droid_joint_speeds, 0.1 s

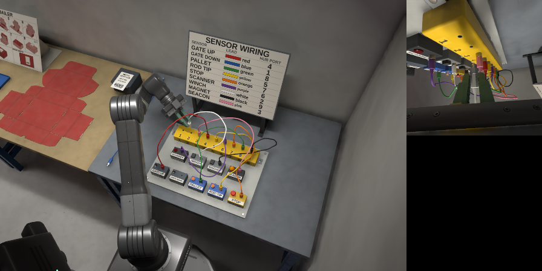R joints -25 66 57 -35 102 145, 619 59 935, -32 -76 -56, 92 -39 0, 14. Torso joints 463. Base. Camera -119 -367 2116, 49 24 -84, 34 -94 -6

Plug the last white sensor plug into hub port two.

[0.00, 0.07, 0.02, 0.01, -0.08, 0.06, 1.00, 0.000, 0.000, 0.000, 0.00]
